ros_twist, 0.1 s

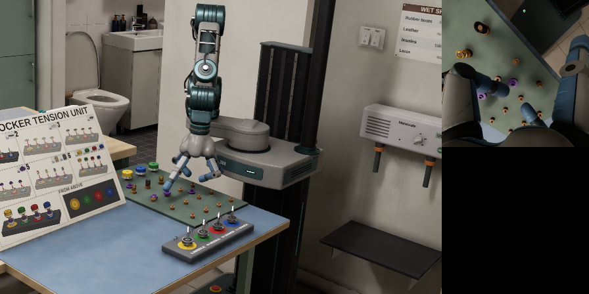R 366 18 43, 3 0 -100, 4 100 0, 34, tips 0 -26 127, 124 0 138, 0 26 128, -124 0 138. Base. Camera 1753 1059 722, -78 -54 -31, -59 80 9

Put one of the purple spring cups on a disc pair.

twist: {linear: {x: -0.002, y: -0.007, z: 0.002}, angular: {x: 0.00, y: 0.00, z: 0.00}}
gripper: {position: 0.034}
thumb: {thumb_x: 0.000, thumb_y: 0.000, thumb_z: 0.000}
index: {index_x: 0.000, index_y: 0.000, index_z: 0.000}
middle: {middle_x: 0.000, middle_y: 0.000, middle_z: 0.000}
ring: {ring_x: 0.000, ring_y: 0.000, ring_z: 0.000}
cmd_vel: {linear: {x: 0.000, y: 0.000}, angular: {z: 0.00}}
